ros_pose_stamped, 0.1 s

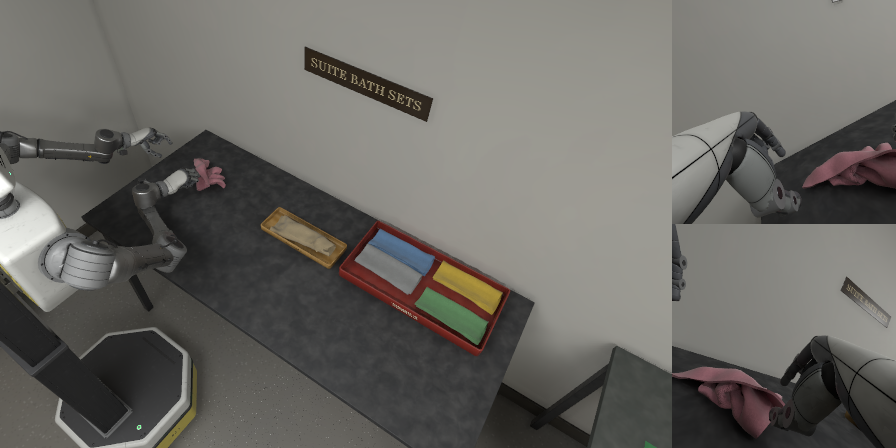R 694 131 84, 68 0 -73, 69 -32 64, 20, tips 14 25 134, 17 76 136, 7 47 80, -11 43 71. L 720 320 139, 44 -33 -83, -86 9 -50, 35, tips 13 -16 134, 16 -86 135, 7 -47 80, -11 -43 71. Base. Camera -105 -1062 1433, 55 33 -77, 57 -82 6
right_pose: {position: {x: 0.6944, y: 0.1312, z: 0.0838}, orientation: {x: 0.757, y: 0.542, z: 0.297, w: 0.212}}
right_gripper: {position: 0.0195}
right_thumb: {thumb_x: 0.0144, thumb_y: 0.0254, thumb_z: 0.1341}
right_index: {index_x: 0.0165, index_y: 0.0757, index_z: 0.1356}
right_middle: {middle_x: 0.0071, middle_y: 0.0466, middle_z: 0.0799}
right_ring: {ring_x: -0.0106, ring_y: 0.0432, ring_z: 0.0713}
left_pose: {position: {x: 0.7202, y: 0.3201, z: 0.1393}, orientation: {x: -0.615, y: 0.734, z: -0.281, w: 0.067}}
left_gripper: {position: 0.0345}
left_thumb: {thumb_x: 0.0128, thumb_y: -0.0157, thumb_z: 0.1342}
left_index: {index_x: 0.0159, index_y: -0.0858, index_z: 0.1355}
left_middle: {middle_x: 0.0065, middle_y: -0.0470, middle_z: 0.0804}
left_ring: {ring_x: -0.0108, ring_y: -0.0434, ring_z: 0.0713}
base: {forward: 0.0000, left: 0.0000, turn_left: 0.000}

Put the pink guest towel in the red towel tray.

right_pose: {position: {x: 0.7054, y: 0.1354, z: 0.0734}, orientation: {x: 0.762, y: 0.534, z: 0.299, w: 0.210}}
right_gripper: {position: 0.0193}
right_thumb: {thumb_x: 0.0148, thumb_y: 0.0256, thumb_z: 0.1341}
right_index: {index_x: 0.0164, index_y: 0.0758, index_z: 0.1356}
right_ring: {ring_x: -0.0106, ring_y: 0.0432, ring_z: 0.0711}
left_pose: {position: {x: 0.7090, y: 0.3275, z: 0.1517}, orientation: {x: -0.632, y: 0.721, z: -0.282, w: 0.040}}
left_gripper: {position: 0.0344}
left_thumb: {thumb_x: 0.0127, thumb_y: -0.0156, thumb_z: 0.1342}
left_index: {index_x: 0.0163, index_y: -0.0857, index_z: 0.1349}
left_middle: {middle_x: 0.0065, middle_y: -0.0470, middle_z: 0.0809}
left_ring: {ring_x: -0.0108, ring_y: -0.0436, ring_z: 0.0719}
base: {forward: 0.0000, left: 0.0001, turn_left: 0.000}
